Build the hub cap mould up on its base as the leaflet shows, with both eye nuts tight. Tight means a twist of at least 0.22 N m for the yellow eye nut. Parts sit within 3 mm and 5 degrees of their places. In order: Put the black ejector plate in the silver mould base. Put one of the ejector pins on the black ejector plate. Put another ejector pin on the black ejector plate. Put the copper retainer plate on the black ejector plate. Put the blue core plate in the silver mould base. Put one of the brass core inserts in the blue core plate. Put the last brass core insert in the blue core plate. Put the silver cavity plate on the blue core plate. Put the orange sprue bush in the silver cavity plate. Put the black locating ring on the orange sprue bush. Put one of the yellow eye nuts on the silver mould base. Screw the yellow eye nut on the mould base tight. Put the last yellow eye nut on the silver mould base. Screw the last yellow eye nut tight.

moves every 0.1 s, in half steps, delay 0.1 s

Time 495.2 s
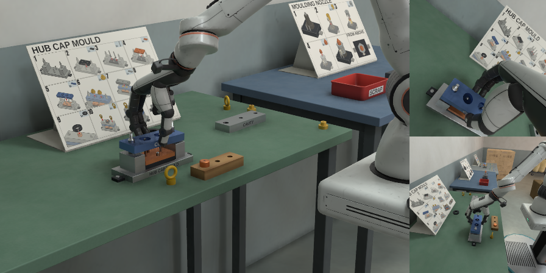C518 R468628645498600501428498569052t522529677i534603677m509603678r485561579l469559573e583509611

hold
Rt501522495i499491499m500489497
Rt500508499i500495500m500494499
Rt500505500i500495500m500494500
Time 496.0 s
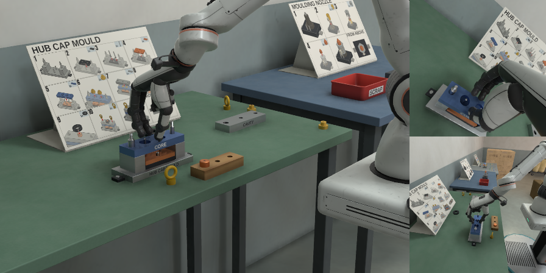C518 R468625645498600502428497569033t522541676i534595678m509595677r486558588l469556580e584509611

R503448500r499500503l500500502
R503452500l500500502
R503468500r500500503l500500502
R502484501r500500502l501500502
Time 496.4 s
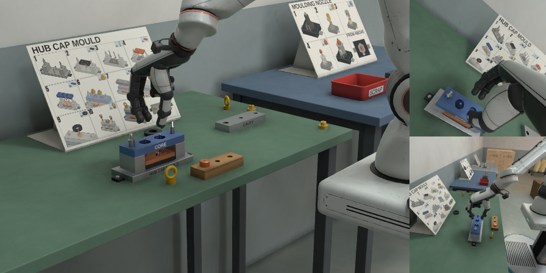C518 R468616645498600502428497569039t521537676i534596678m509596678r486558591l469556582e588507610

Rr500499502
Rl501499501
hold
Rl500499501
Rt500497501i500505501m500497498
Rt500483503i497521503m499481485
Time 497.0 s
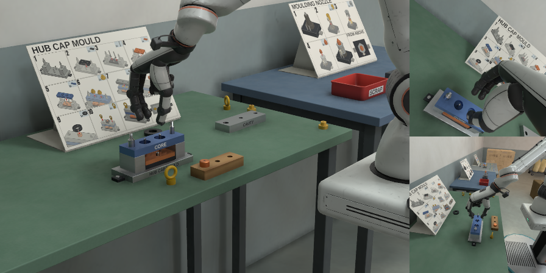C518 R468615645498600502428497569039t521536677i534596678m509596678r486557594l470555585e589507610

Rt500465502i495534502m499466458
Rt501458499i492538499m500470441
Rt501469497i492531495m501489450
Rt500479496i493519495m501498474
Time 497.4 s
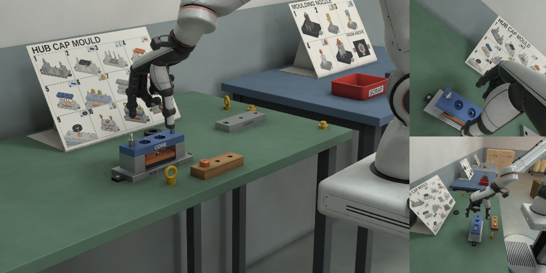C518 R468615645498600502428497569079t521498678i527636680m508561626r486557594l469555585e589507610

Rm500498491
Ri498503499m500499494
hold
hold
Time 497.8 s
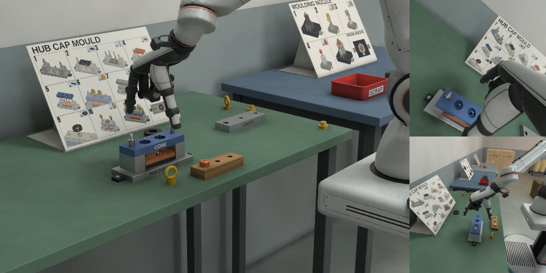C518 R468615645498600502428497569100t521484675i522649676m508561607r486557594l469555585e589507610

R508498509t501503501i500489502
R516500522t501509501i500484502
R527506541t500511501i500483501
R536510558t500512500i500487500
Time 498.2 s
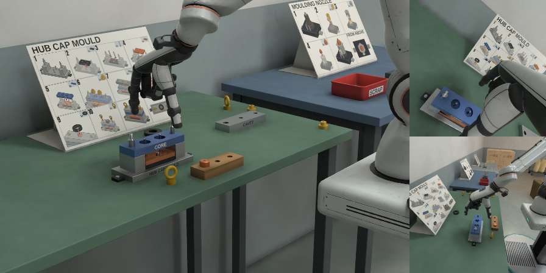C518 R469615648498600502428497569087t522490677i522635678m508562606r486557594l469555585e590507610

R546512574t499512500i499488500
R551512585t500513500i500487500
R552514586502500501500t500514500i500487500
R554514587t500513500i500488493
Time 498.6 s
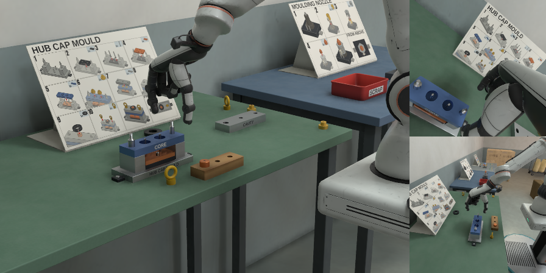C518 R479618665498600501427498569064t521506676i521619678m508562606r486557594l469555585e593506613

R552512583t500512500i500488485
R552512583t500510497i502488480
R552514586t500510491i502490486
R554514587t501511483i502490493
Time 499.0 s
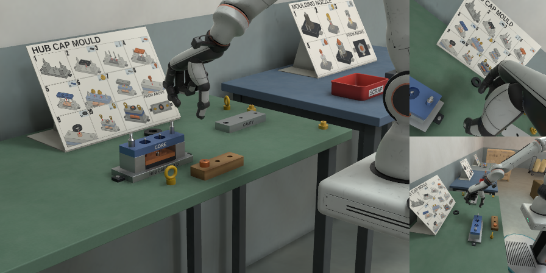C518 R489622684498600501427497569040t522521675i523602660m508562606r486557594l469555585e595506617

R554514587503498500500t501507485i501492498
R552514586t501505488i501496500
R552514586502500501500t501508494i500497500
R554514587t500506499i500499500
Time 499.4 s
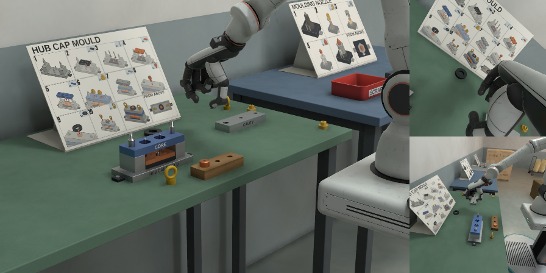C518 R500625703498600502427497568026t523531657i524594657m508562605r486557594l469555585e595507623

R554512587t500502502i501495498m500500498r500500499l501501499
R553514585t500497499i500499500m501500500r500501500l501500500
R552516586503498500500t501503498m500500501r500501500
R551514585t500499499i500499500m500500501r500500501
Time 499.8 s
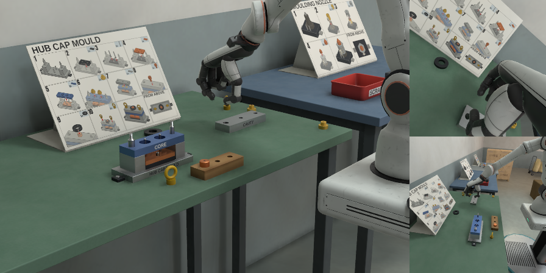C518 R511629722497600501427497568022t523534657i525592656m509562605r486557594l470555585e594510632

R552514583t501508497i501492497m500500497r500500497l500501497
R552514583t501505499i500500499m500501500r500499500l500501500
R552514583503500502500t501507498i500498499m500500499r500500499l500500499
R551514585t500501501i499505502m500500502r500500502l500499502
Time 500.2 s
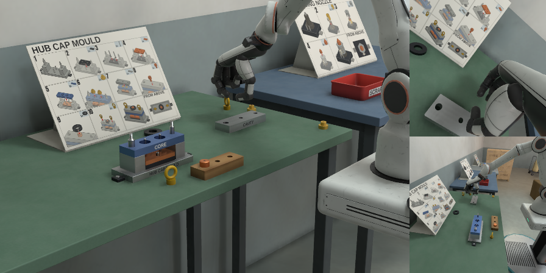C518 R522633741497600502426497567014t524540654i525589655m509562604r486557593l470556584e593514643

R552512583
R550512579
R543510569503500500500i500501500
R534508554
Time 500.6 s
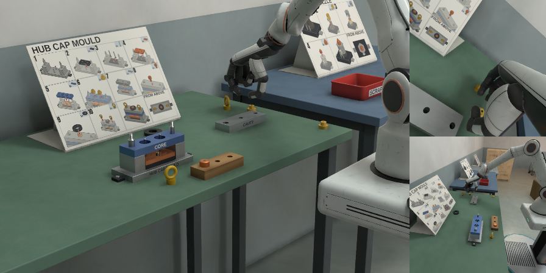C518 R532636760497600502426496567015t524541655i524592657m509562605r486557594l469555585e594521655

R523504536
R512502520
R505500506
R502498501
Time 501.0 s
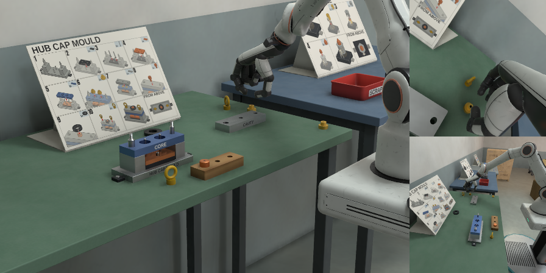C518 R536638767497600502426496567015t524541655i524593657m509562605r486557594l469555585e595525661

hold
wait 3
R500498497
R498498496
hold
